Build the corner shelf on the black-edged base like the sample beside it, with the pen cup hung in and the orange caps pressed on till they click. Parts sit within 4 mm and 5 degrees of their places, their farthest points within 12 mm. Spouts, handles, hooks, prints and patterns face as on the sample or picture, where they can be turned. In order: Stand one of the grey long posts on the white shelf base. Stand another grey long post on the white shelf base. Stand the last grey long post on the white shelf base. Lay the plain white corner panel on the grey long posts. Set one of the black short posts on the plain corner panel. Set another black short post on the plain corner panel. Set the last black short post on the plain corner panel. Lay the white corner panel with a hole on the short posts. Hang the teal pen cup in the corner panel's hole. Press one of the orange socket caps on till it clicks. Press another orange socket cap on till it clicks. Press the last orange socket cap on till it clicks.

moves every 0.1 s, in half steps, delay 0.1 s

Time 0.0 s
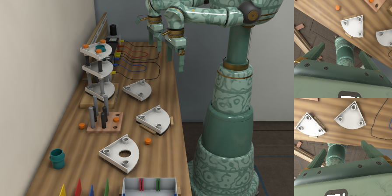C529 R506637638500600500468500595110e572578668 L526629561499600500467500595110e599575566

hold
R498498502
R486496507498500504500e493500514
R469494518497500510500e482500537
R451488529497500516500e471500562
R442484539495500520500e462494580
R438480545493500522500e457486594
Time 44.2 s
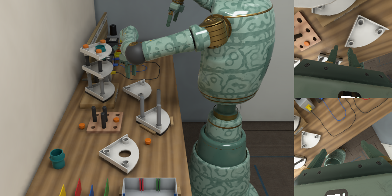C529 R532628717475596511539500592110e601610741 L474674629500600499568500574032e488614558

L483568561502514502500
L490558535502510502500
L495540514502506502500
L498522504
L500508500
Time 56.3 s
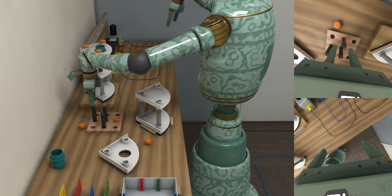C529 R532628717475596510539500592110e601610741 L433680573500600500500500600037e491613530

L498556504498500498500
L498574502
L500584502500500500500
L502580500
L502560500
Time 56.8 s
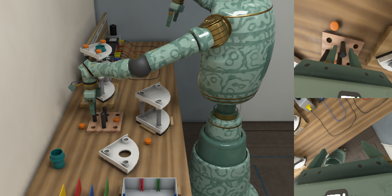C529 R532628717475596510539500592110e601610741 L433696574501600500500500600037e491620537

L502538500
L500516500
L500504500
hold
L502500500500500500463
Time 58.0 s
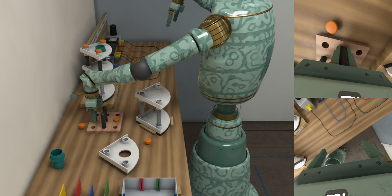C529 R532628717475596510539500592110e601610741 L433705574500600500500500600019e492625542

L502466500e495478480
L504438504500498500500
L513414511
L529408526500496500500
L548416543500494500500
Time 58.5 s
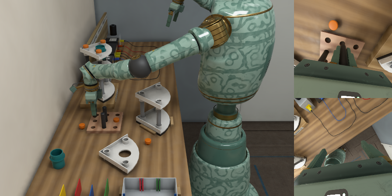C529 R532628717475596510539500592110e601610741 L434693575500600500499500600019e491618535

L563430559500494498500
L572444566500494498500
L576456572500494498500
L580464572500494498500
L582464574500494498500
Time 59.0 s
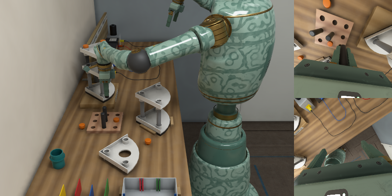C529 R532628717475596510539500592110e601610741 L450676590499600500493500600019e490611530

L580464576500494498500
L580464576500494498500
L582464576500496500500
L582464574502496500500
L580466572502494498500
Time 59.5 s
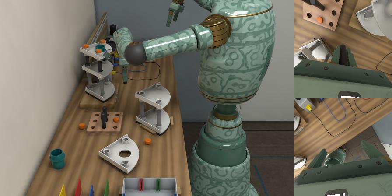C529 R532628717475596510539500592110e601610741 L472667609500600499488500599019e487606539

L580466574500494498500
L578468574500494500500
L576472572500494500500
L572478564
L553492545502496500500
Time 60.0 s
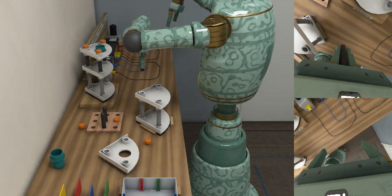C529 R532628717475596511539500592110e601610741 L494658630500600499482501598019e485598561

L529504526
L513506511
hold
hold
hold
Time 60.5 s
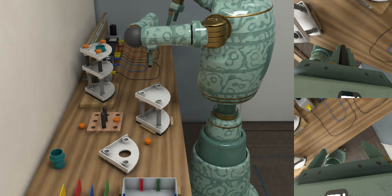C529 R532628717475596510539500592110e601610741 L500658635500600500481500598019e485598564

B499502499
B496507496
B491515492
B486523488
B482530484
B480535480
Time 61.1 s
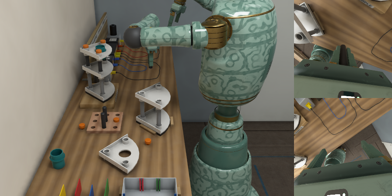C529 R535629713475596511541500591110e605610734 L502658631500600500483500599019e485598560

B477540478
B475543476
B474545476
B475545476
B476543477
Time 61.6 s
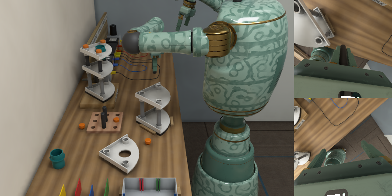C529 R547628692476596513549500587110e618610708 L507658614500600500491500600019e484598545

B477540478
B479536480
B482530484
B486523488
B491516491
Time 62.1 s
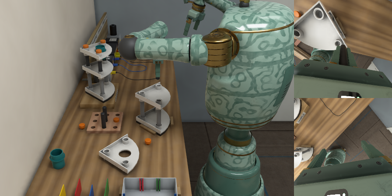C529 R556628672477596515555500583110e629610683 L510658597500600500499500600019e482598530

B496508495
hold
hold
hold
hold
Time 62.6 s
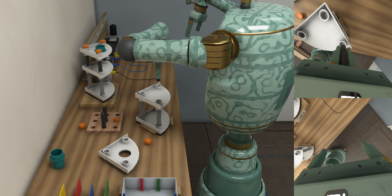C529 R558628668478596515557500582110e630610678 L510658594500600500501500600019e482598527

L502508496
L504520496
L504528496
L502528496
L502526496
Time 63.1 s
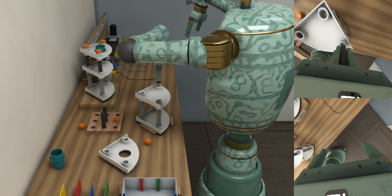C529 R558628668478596515557500582110e630610678 L511663593500600500501500600019e482602527

L502524498
L500520500
L500524498498500500540
L500524498498500500540
L500514500500500500540
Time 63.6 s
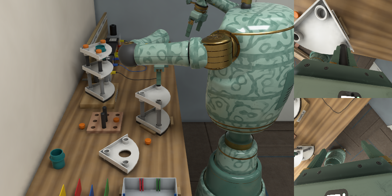C529 R558628668478596515557500582110e630610678 L511667593500600500501500600031e482604527

L500504498500500500537
hold
hold
L500506498
L500514498
L500522498
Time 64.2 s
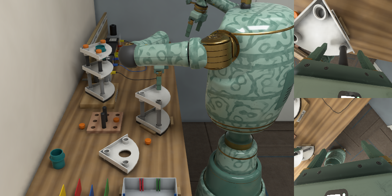C529 R558628668478596515557500582110e630610678 L511668593499600500501500600096e482604527

L500532496
L498538496
L498536496
L500530496
L500526496
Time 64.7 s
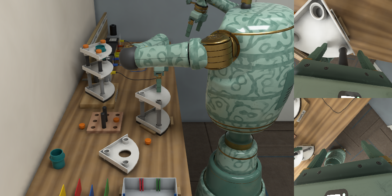C529 R558628668478596515557500582110e630610678 L511671593499600501501499600096e483607527

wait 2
L500512496
L500494496
L500458496
L500420498e492448496
L500404498e494440498
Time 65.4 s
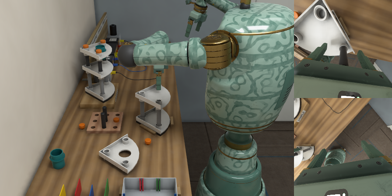C529 R557628668478596515557500582110e630610678 L510665593500600500501500600096e482604527

L496412496e496444496
L473442485
L448474473
L426506460
L413526453
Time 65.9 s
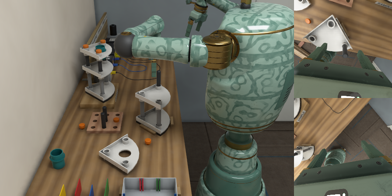C529 R558628668478596515557500582110e630610678 L503650589500600500501500600096e480593522

L409538449
L409542449500500500460
L411542451500500500460
L413544451500498500460
L413544451500498502474
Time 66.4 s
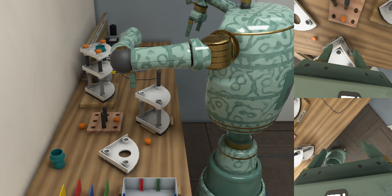C529 R558628668478596515557500582110e630610678 L479660576500600500501500600055e478600505

L413544451500500502500
L411544451
L413544453
L420546456
L430546462
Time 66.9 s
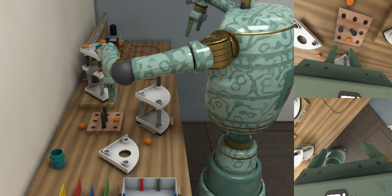C529 R558628668478596515557500582110e630610678 L455672563500600500501500600036e479607496

L451538475
L475528487
L492514496
L498504500
hold
